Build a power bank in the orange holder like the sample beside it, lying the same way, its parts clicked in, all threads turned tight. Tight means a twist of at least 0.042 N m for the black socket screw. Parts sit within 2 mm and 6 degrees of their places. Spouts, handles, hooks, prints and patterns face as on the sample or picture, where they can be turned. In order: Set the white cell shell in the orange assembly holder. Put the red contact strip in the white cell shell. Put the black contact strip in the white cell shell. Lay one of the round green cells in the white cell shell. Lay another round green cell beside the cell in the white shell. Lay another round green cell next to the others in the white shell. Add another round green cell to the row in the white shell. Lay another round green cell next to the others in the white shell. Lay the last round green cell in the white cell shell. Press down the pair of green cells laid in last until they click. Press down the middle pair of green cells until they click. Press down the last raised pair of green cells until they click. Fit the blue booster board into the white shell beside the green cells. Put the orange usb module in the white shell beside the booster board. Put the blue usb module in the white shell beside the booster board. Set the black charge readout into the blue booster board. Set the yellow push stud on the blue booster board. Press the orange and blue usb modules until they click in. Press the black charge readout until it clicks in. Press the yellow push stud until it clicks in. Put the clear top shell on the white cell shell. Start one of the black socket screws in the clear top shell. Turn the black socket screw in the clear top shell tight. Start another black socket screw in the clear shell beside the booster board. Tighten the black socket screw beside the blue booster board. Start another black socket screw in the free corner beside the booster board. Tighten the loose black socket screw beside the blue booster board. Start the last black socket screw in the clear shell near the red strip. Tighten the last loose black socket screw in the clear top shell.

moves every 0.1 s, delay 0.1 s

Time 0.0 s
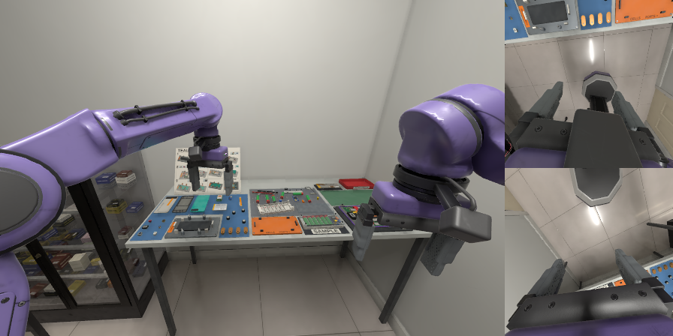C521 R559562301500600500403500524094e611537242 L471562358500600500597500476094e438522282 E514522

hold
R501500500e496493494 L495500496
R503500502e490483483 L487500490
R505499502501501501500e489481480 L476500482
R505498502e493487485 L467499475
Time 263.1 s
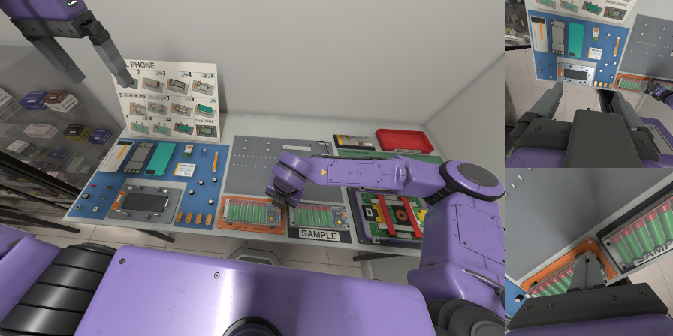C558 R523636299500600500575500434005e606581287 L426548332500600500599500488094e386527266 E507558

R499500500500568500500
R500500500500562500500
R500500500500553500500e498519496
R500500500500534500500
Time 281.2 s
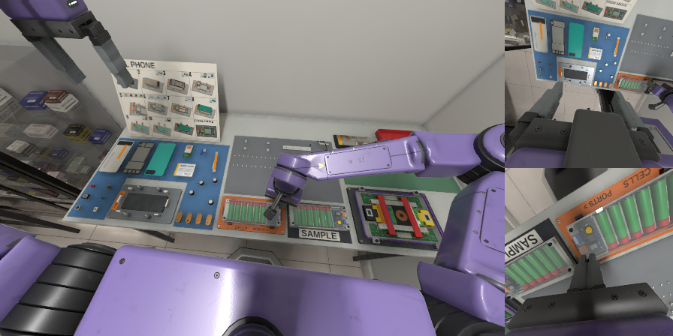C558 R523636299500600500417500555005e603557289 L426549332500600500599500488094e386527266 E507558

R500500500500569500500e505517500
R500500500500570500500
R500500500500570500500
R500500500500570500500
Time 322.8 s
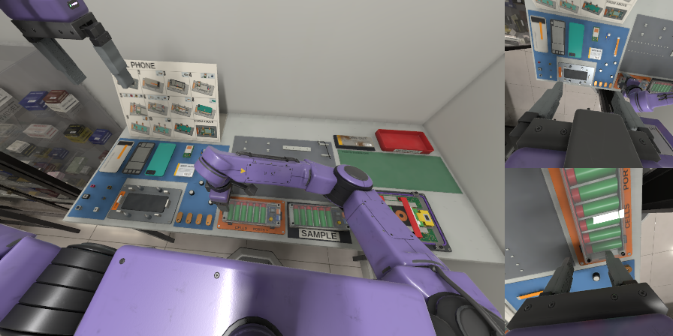C558 R479637303500600500487500401060e561598298 L426549332500600500599500488094e386527265 E507558

R500499500
R500496500
R501491500
R501482500
R501474499
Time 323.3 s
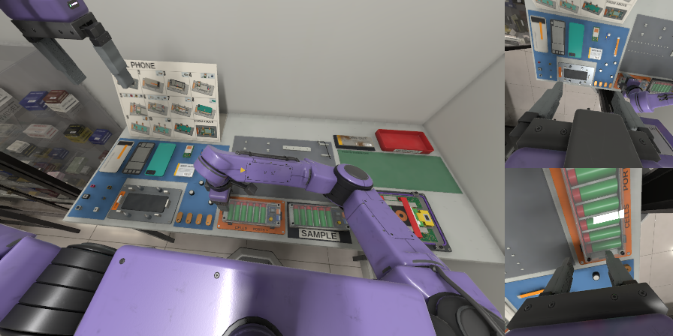C558 R480635303500600500487500401060e561596298 L426549332500600500599500488094e386527265 E507558

R505467498
R511465497
R522466495
R532470492
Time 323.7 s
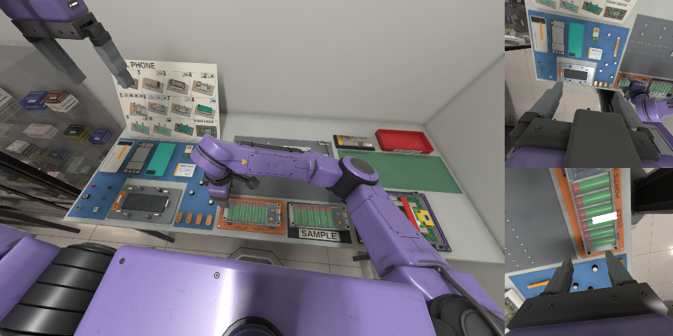C558 R482623302500600500487500401060e564589300 L426549332500600500599500488094e386527265 E507558

R539478491
R542486490
R541494490
R538498491
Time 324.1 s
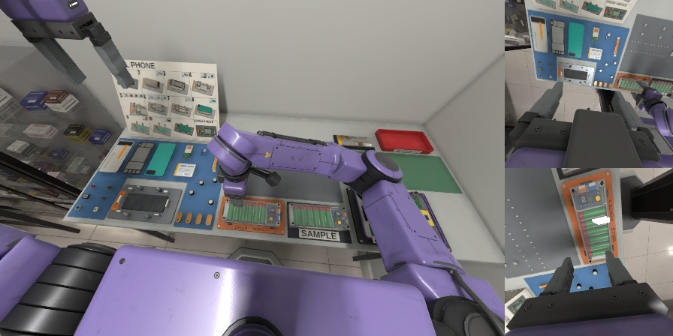C558 R496616299500600500487500401060e577587299 L426549332500600500599500488094e386527265 E507558

R530500493
R521501495
R511501497
hold
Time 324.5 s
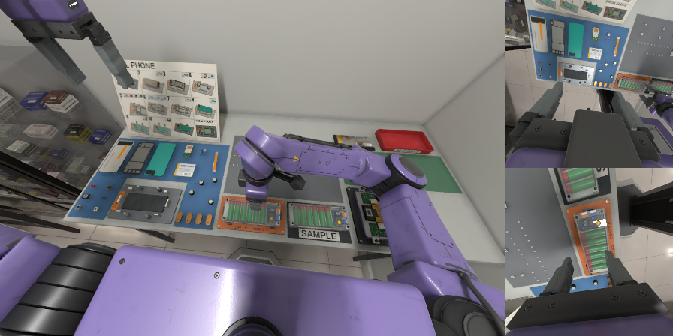C558 R506615297500600500487500401060e585587297 L426549332500600500599500488094e386527265 E507558

hold
hold
hold
hold
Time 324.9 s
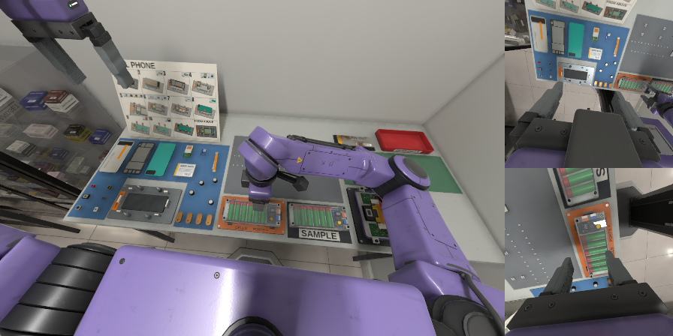C558 R506615297500600500487500401060e586587297 L426549332500600500599500488094e386527265 E507558

hold
hold
hold
hold
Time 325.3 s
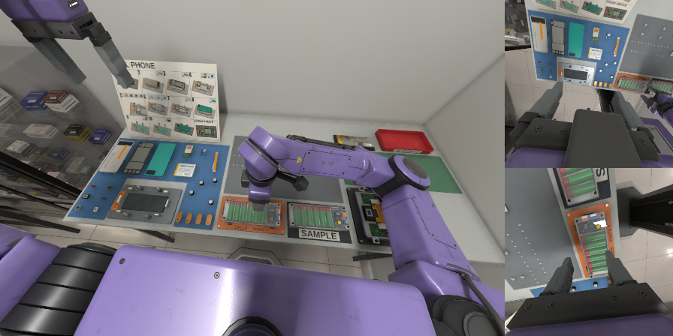C558 R506615297500600500487500401060e586587297 L426549332500600500599500488094e386527265 E507558

hold
hold
hold
hold
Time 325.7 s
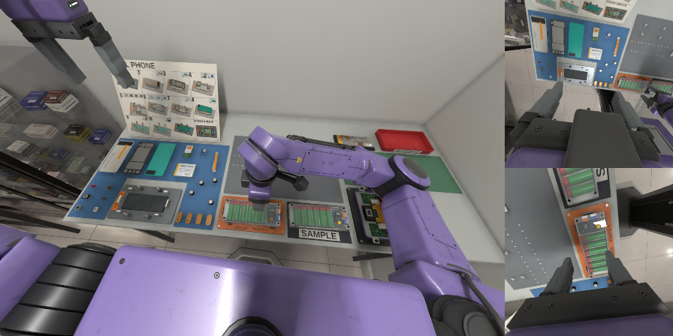C558 R506615297500600500487500401060e586587297 L426549332500600500599500488094e386527265 E507558

done
